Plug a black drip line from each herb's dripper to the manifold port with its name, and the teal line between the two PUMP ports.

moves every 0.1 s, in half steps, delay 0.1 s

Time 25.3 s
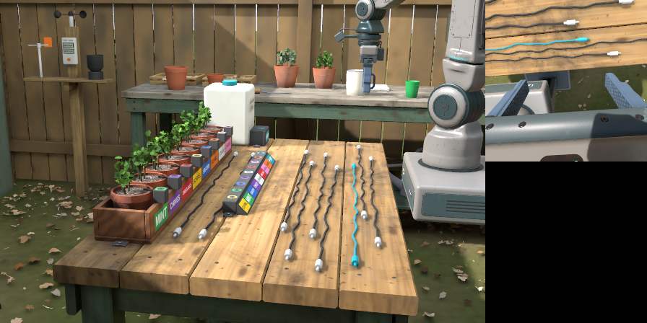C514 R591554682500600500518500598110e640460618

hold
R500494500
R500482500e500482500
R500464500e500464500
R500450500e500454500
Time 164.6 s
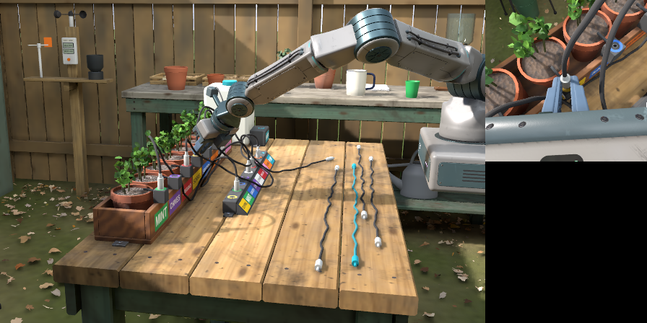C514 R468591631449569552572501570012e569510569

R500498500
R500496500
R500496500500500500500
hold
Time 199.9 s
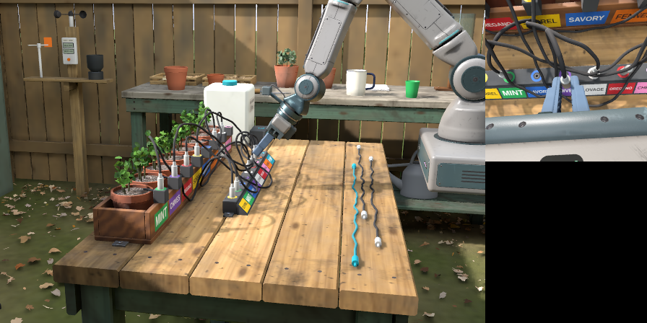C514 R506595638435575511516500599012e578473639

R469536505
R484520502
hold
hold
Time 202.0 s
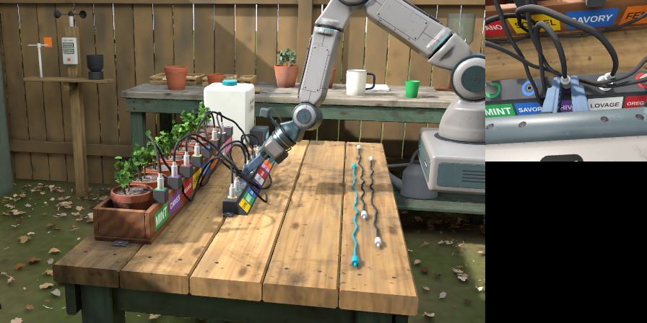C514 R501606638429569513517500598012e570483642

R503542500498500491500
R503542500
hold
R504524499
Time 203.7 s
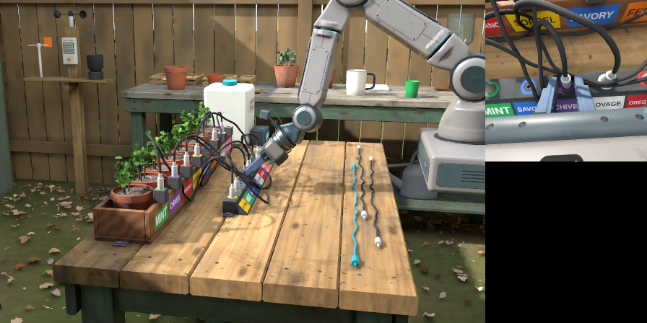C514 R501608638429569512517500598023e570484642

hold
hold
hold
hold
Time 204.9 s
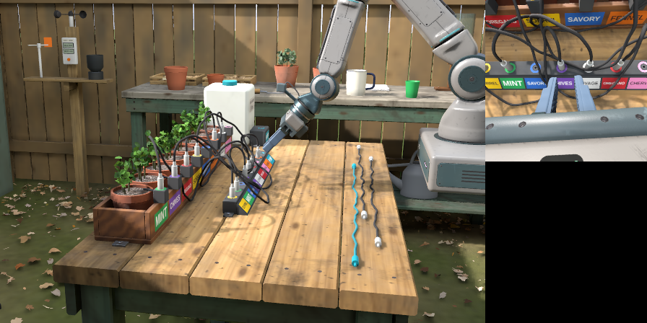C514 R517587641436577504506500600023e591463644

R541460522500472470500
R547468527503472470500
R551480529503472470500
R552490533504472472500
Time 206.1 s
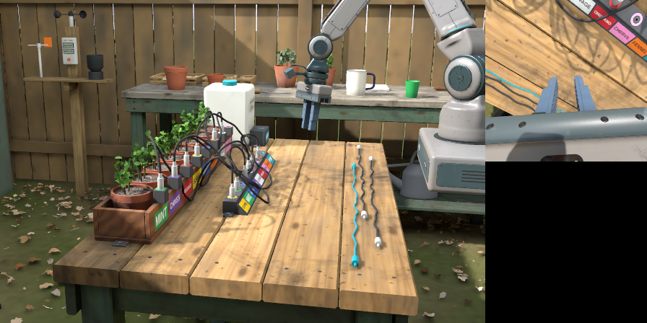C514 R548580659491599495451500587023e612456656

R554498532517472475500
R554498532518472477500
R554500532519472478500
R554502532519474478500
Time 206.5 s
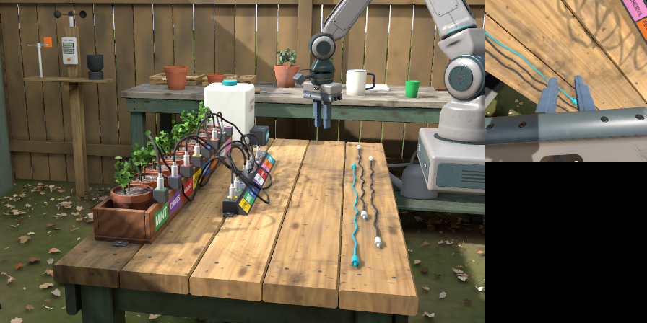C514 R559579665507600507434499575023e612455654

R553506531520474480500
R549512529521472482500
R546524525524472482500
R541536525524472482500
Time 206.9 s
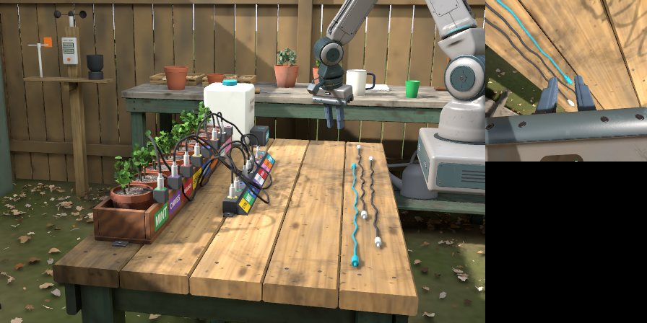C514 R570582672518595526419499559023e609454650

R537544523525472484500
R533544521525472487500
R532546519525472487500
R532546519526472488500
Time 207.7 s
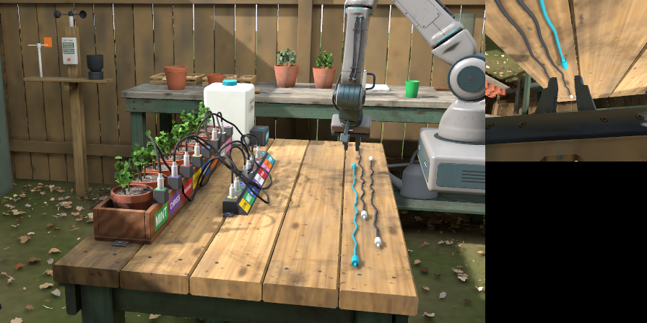C514 R584602681515575565403500523023e583471648

R517556527513486498500
R510542520
R503522510
hold
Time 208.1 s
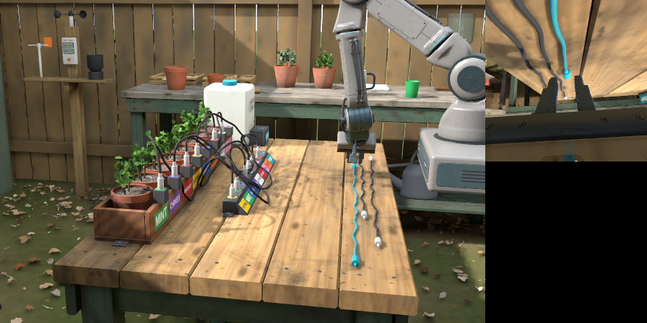C514 R586611686512570570402500517023e576481652

R500500500
hold
R502500503
R503502518
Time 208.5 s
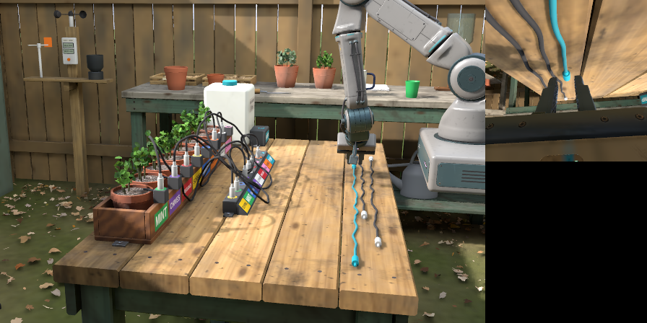C514 R586611686512570570402500517023e575482653

R508508534
R510516547500502500500
R510524547
R506526535
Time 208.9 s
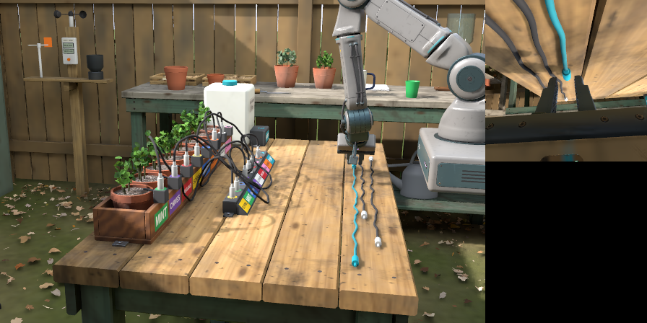C514 R588614694513571570402500518023e576485658

R505524521
R502514509
R500506503
hold
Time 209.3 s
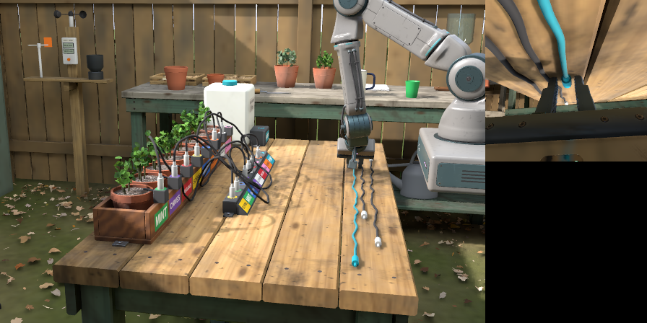C514 R589617697513570570402500518023e575489661

R500500500500500500477
hold
hold
hold
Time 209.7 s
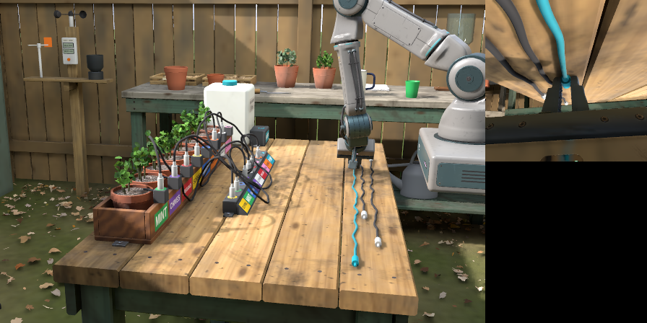C514 R589617697513570570402500518012e575489661

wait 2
R498480501
R495458506497502500500
R486434518491510502500
R479424528485520504500e567412480
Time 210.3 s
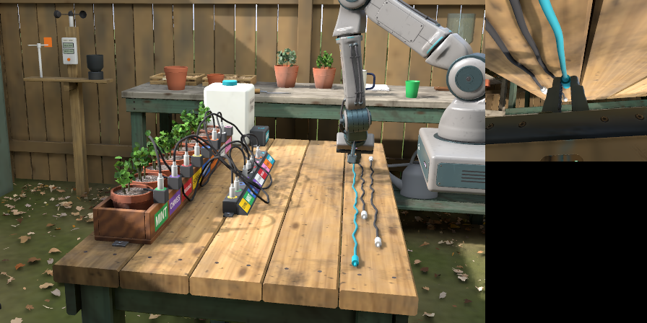C514 R588612698514571569402500519012e577484660

R472426533479528505500e572420484
R471436534478532507500e566440496
R469442533477532509500e564456510
R469444533477532512500
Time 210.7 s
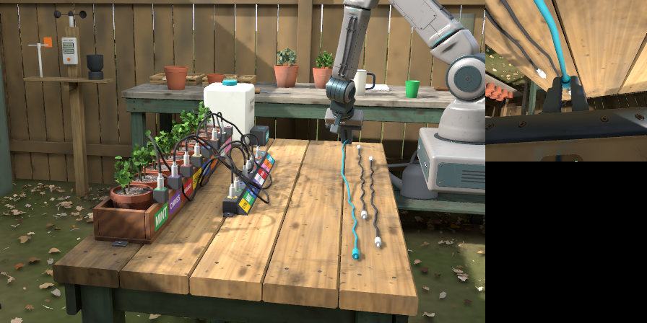C514 R582598705523581554408500538012e591468657

R471446534477532512500
R470450537478532514500
R465462543478532514500
R463474550479532515500
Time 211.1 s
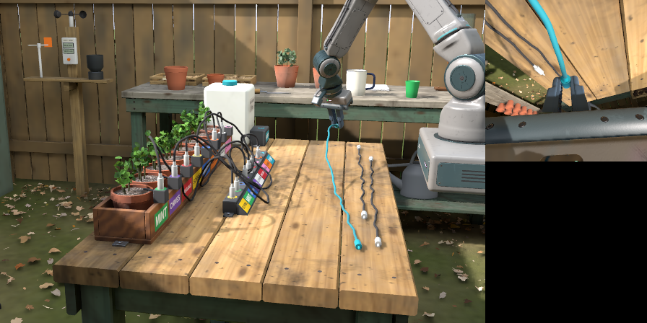C514 R575586712525590535419499558012e603463662

R459488555480532517500
R459492555483532518500
R459496555484532519500
R459496555484532519500
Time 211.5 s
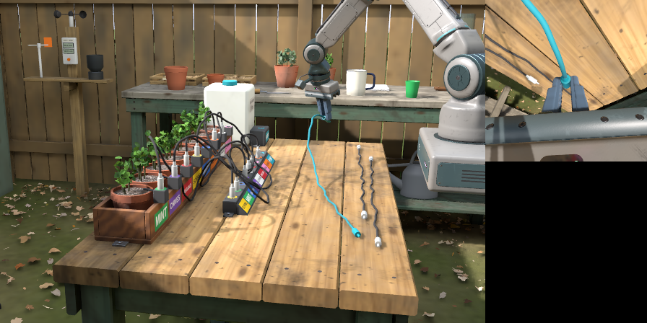C514 R566583725519597515436500577012e608470675

R459498555485532521500
R461498554487532522500
R462496556489534523500
R462496556489534523500
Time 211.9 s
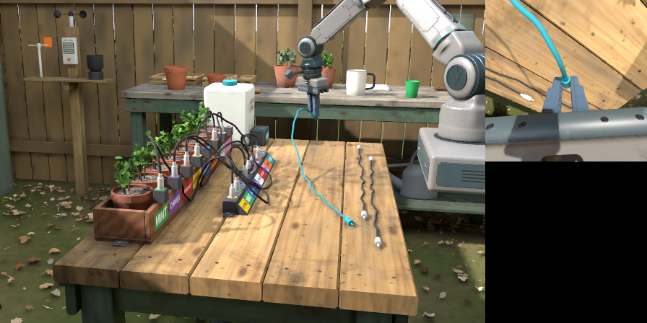C514 R558583735508600504453500588012e610476683

R462498556491532524500
R462498556493532525500
R465496556495532524500
R462496553496532525500
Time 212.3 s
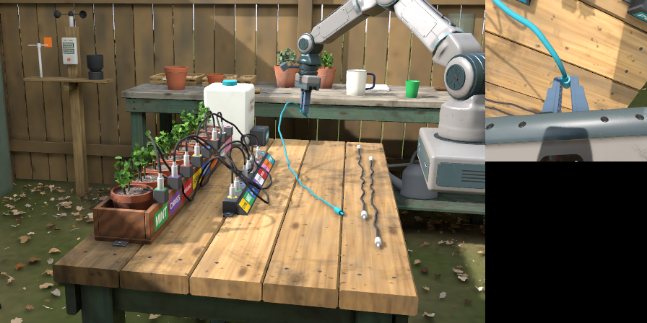C514 R550582746491600498476500597012e611484691

R463498555497532527500
R465498553499532526500
R465498553499532526500
R464498552502532526500
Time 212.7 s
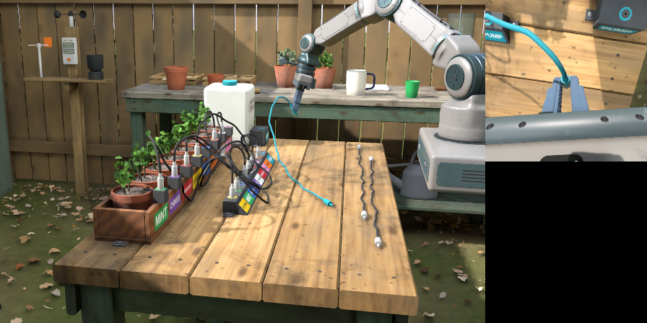C514 R543581757473596499498500600012e613492696

R465498553503532525500
R464496552503532525500
R465498551506532525500
R465500551508532524500
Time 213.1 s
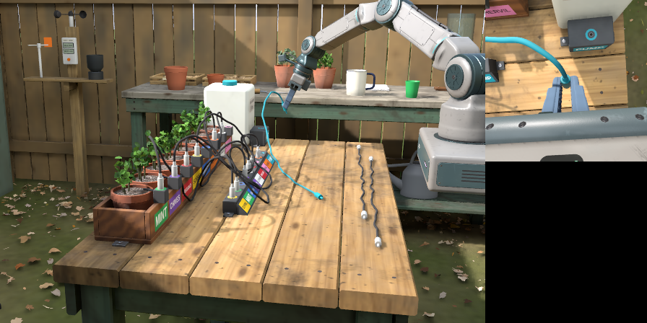C514 R535581768458590509521500598012e613497700

R467500549509532526500
R464502549511532524500
R466512545512534523500
R464522542511532522500
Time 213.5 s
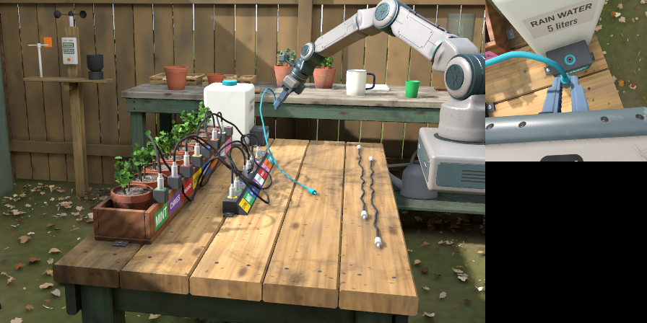C514 R527582780446579528546500589012e612502701

R458542534512528519500
R455558526511524514500
R458556514507514510500
R468538507
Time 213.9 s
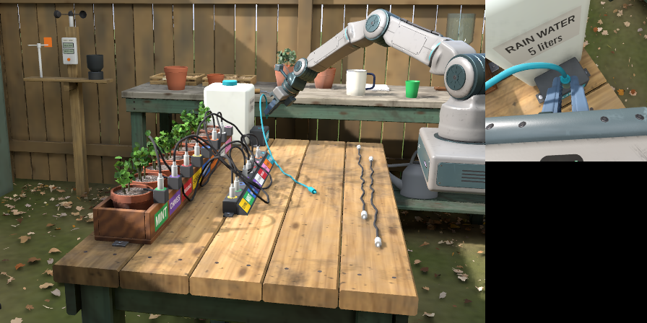C514 R519591785444572541559500580012e606509701

R485518504
R493506500
hold
hold
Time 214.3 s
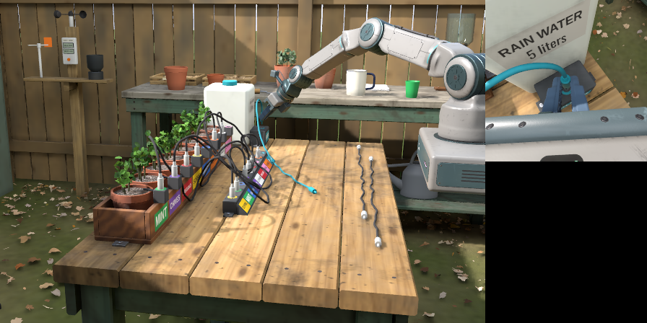C514 R516594786443571542560500580012e602516701

hold
hold
hold
R502498499
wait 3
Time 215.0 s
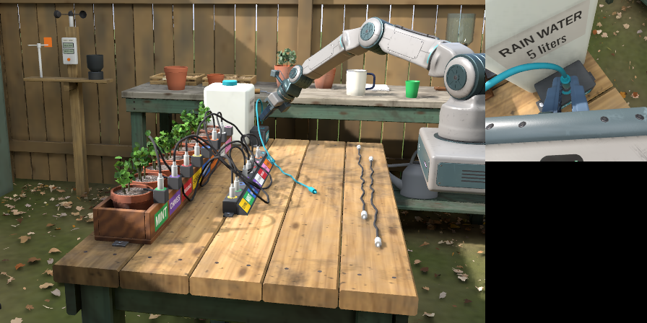C514 R516594786443571542560500580012e603515701

R497512500501500502500
R496522498
R496524498503500500500
R497516500
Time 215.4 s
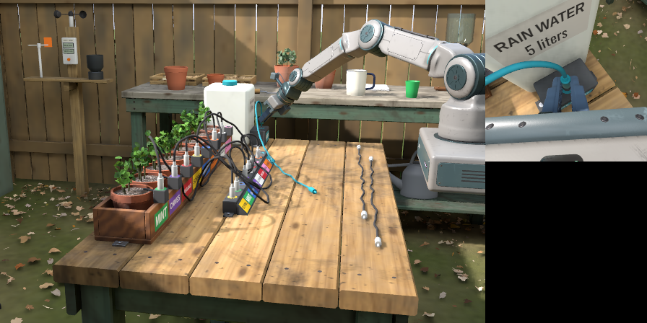C514 R516597786443570543560500580012e602517702

R499518498500500500500
R502524499499500498500
R502538499496500495500
R502552496495500494500
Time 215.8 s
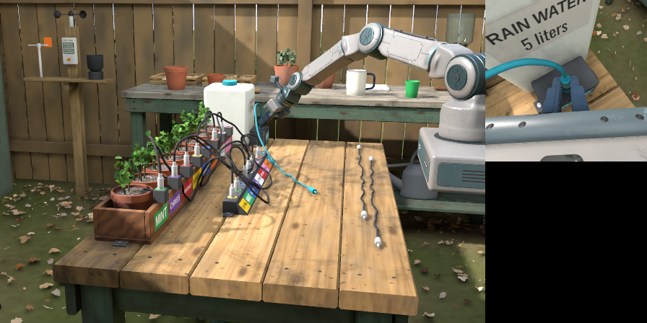C514 R516600786443569544560499580012e602519702

R502558496492500493500
R504562495491500492500
R504556495
R504554495
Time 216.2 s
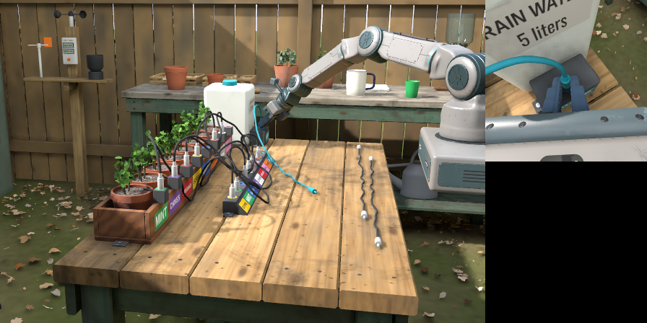C514 R516601786443569544560499580012e601522702

R502536496494500495500
R500518497496500498500
R500506497
R500498497499498498500
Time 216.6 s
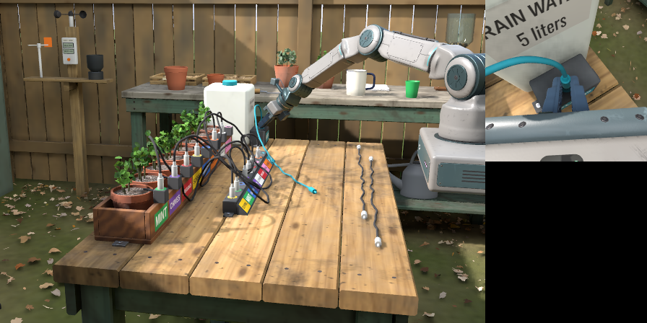C514 R516601786442569544561500580012e602521702

R500496497
hold
R500496497500500500500
hold
hold
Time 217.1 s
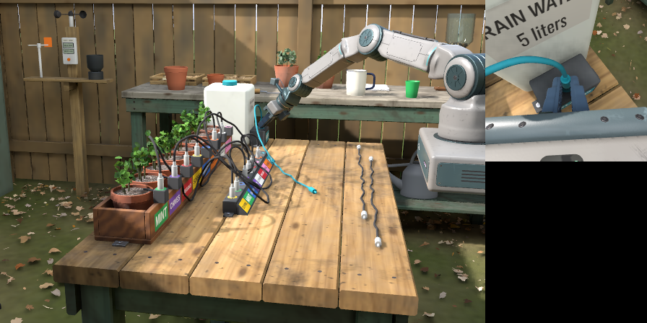C514 R516601786443569544560500580012e602520702

R500498497500500500511
R500500497
hold
R500502500
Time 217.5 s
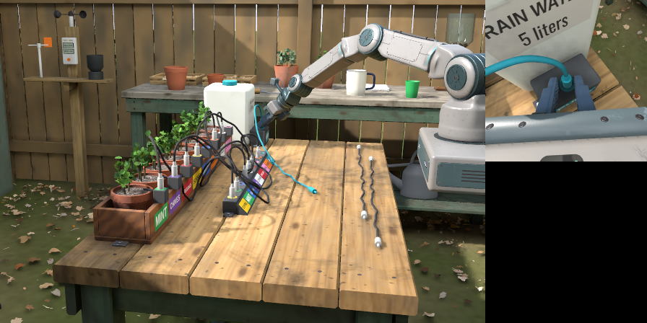C514 R516601785443569544560500580023e602520702

hold
hold
R500500500
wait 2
R511486492
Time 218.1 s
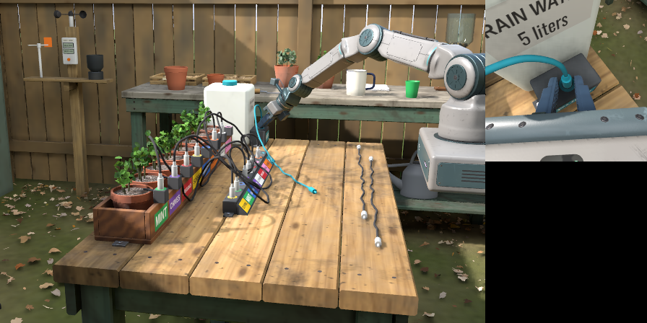C514 R516601785443569544560500580023e602520702

R523470481
R535444467
R537428453499500498500
R530414443495502494500
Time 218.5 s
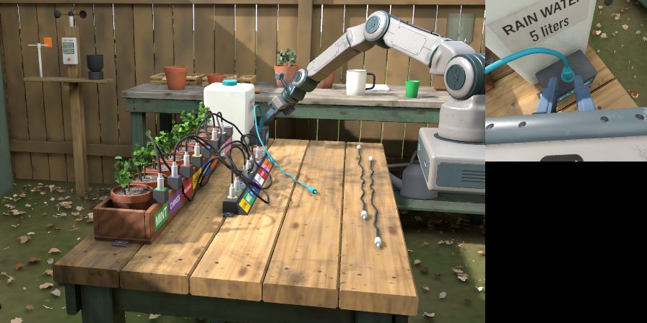C514 R521594781443569544560500580023e606510702

R520410436490506487500
R512420422483510480500
R509436408478512474500
R514460395475514473500
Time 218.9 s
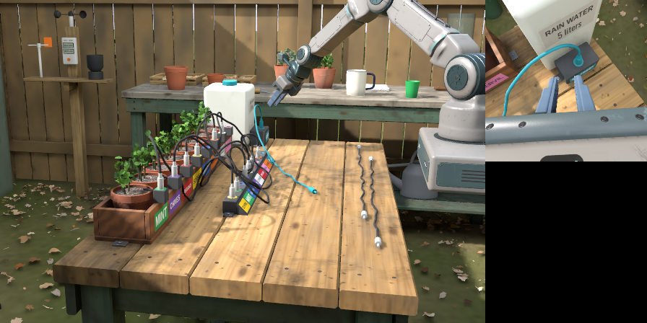C514 R525576764454580539565500576023e602483685

R517482385474514472500
R518496380473516470500
R515498379473516470500
R515498376473514473500
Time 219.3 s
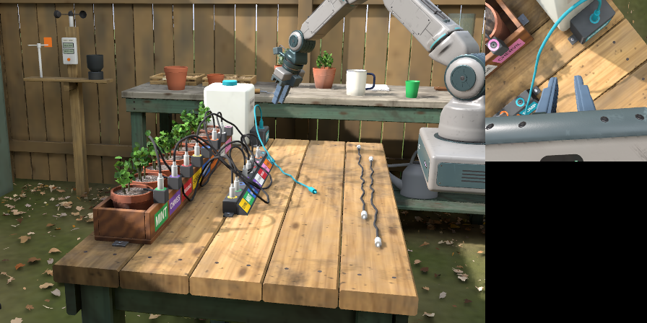C514 R529574740474593527572500569023e594473668

R518498377471514474500
R518500377468514474500
R514500378468514474500
R514500378469516475500
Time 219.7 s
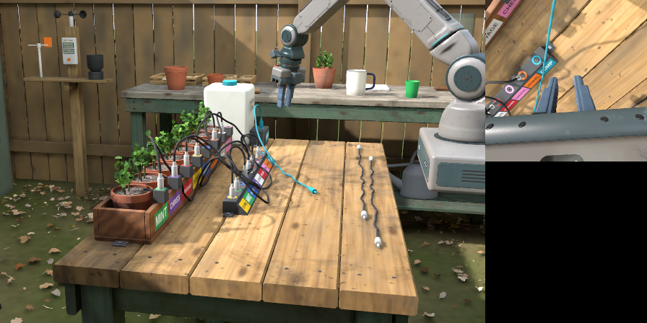C514 R532573718491599511578500563023e591470660

R515498376469516475500
R515498376468514477500
R515500376466514478500
R515502376466514481500
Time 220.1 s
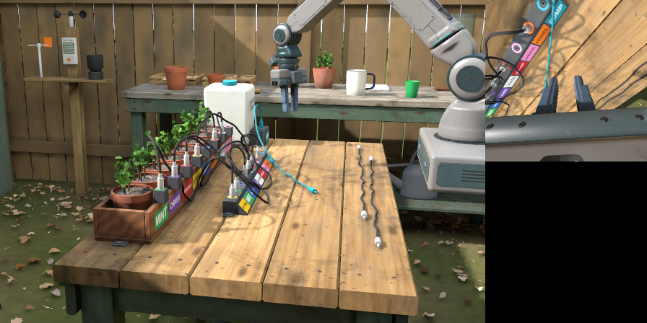C514 R536573690509599487584500554023e589468652

R514506378466514481500
R513526386466514481500
R511552397464514482500
R510574410465514483500
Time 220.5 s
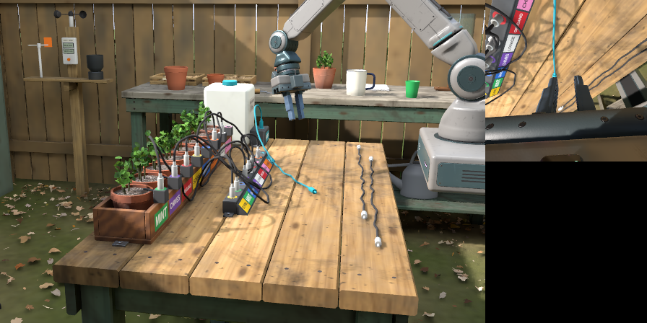C514 R539577669518592466589500546023e587468650

R510586420465514483500e463560540
R511590424465514486500e462570546
R510590430466514488500
R510586436476510491500
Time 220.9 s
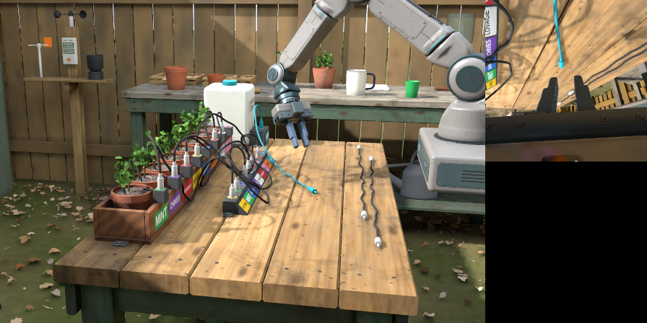C514 R542596651523577440593500536023e577484659

R510582443484508495500
R509564458490504497500
R507546475
R502522489
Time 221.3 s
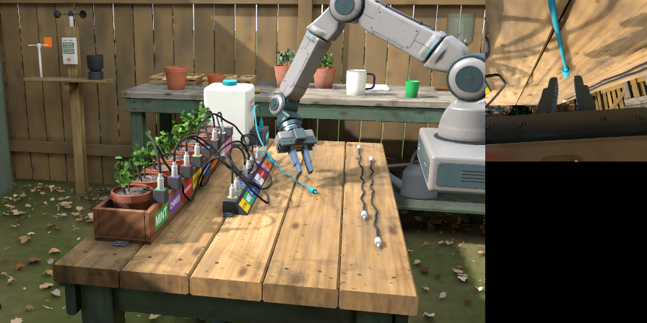C514 R544610642524570433594500533023e572494662

hold
hold
hold
R506502485
R513506468501502502500
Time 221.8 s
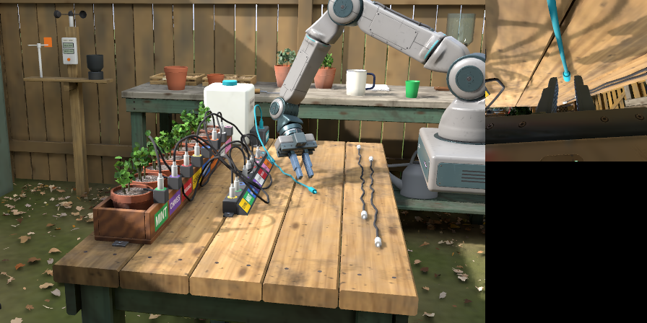C514 R544611641523571433594500533023e572494662

R517516455
R517522455
R511526467
R506524481
